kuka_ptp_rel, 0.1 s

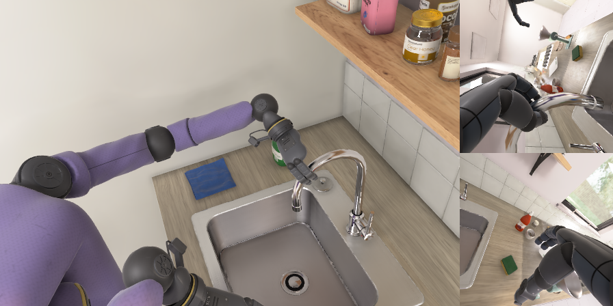R joints 107 3 -94 93 -111 86 -88, 463 67 386, 0 0 -100, 100 0 0, 83, tips 17 -11 104, 26 92 107, 7 92 107. L joints 46 57 -20 65 107 -70 -97, 562 484 319, 59 -7 -80, -24 93 -26, 8, tips 18 -24 106, 26 -48 107, 7 -48 107. Torso joints 539. Camera 602 -216 1048, -23 71 -67, 97 19 -14

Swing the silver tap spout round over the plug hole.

L: PTP_REL {A1 0.13, A2 -0.12, A3 0.15, A4 -0.52, A5 0.37, A6 -0.65, A7 -0.66}
L: GRIP(0.0)
